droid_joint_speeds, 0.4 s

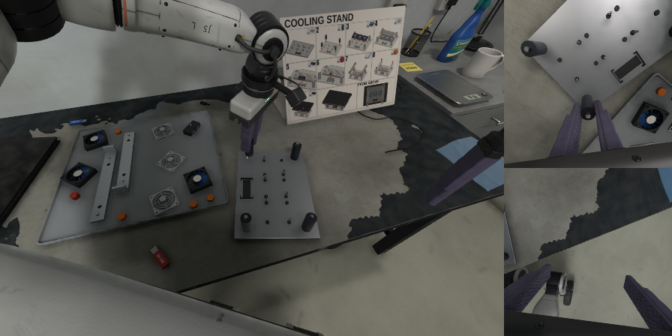R joints -26 132 28 116 -57 71 -140, 392 -295 168, 0 0 -100, 0 -100 0, 128. L joints 110 17 -121 82 -72 75 131, 524 126 73, 4 13 -99, -96 29 0, 23. Torso joints 206. Base. Head 15 52. Camera 143 19 468, 60 16 -78, 25 -97 0

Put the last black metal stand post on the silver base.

[0.00, 0.00, 0.00, 0.00, 0.00, 0.00, 0.00, 0.00, -0.05, 0.02, -0.03, -0.01, -0.04, -0.05, -0.02, 1.00, 0.000, 0.000, 0.000, 0.000, 0.00, 0.00]
